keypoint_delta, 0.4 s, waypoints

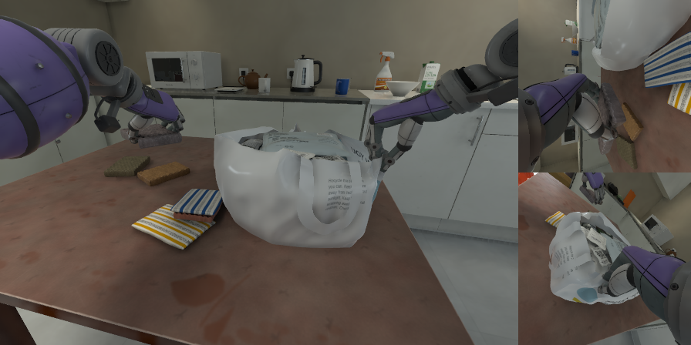R 221 160 400, -4 99 16, -75 -14 64, 0, tips 14 40 125, 20 50 126, 4 47 126, -12 47 122. L -230 137 507, -45 71 54, -77 0 -64, 64, tips 15 -7 124, 21 -85 125, 4 -86 126, -12 -79 122. Head -30 24. Camera 1077, 0 41 91, 100 0 0

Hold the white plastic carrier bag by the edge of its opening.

R500500500t503520492i499488496m501494497r500500500 L550441468536497546528494503t500495500i501504500m500501500r500500500 E500500
